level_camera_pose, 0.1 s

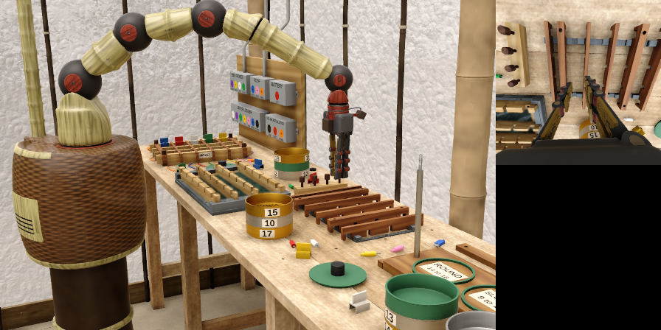R 257 476 1770, -1 100 0, 44 0 -90, 26. Base. Camera 605, -1 25 97, 100 3 0
R564619693499600500544500410026 B500500500

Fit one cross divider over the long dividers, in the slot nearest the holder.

R571626689501600499538499408026
